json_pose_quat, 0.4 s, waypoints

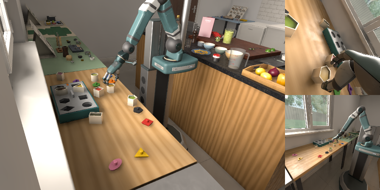R 65 -474 75, -23 -8 -97, 32 -95 0, 62, tips 15 9 125, 24 85 125, 7 85 125. Base. Camera 1184 -918 643, -75 46 -48, 50 87 5
{"arm": {"position": [0.065, -0.474, 0.075], "rotation": [0.020, 0.979, 0.161, -0.123], "gripper": 0.062, "thumb": [0.015, 0.009, 0.125], "index": [0.024, 0.085, 0.125], "middle": [0.007, 0.085, 0.125]}, "base": [0.000, 0.000, 0.000]}

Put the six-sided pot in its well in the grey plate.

{"arm": {"position": [0.064, -0.475, 0.047], "gripper": 0.052, "thumb": [0.015, 0.014, 0.124], "index": [0.024, 0.079, 0.125], "middle": [0.007, 0.080, 0.125]}}
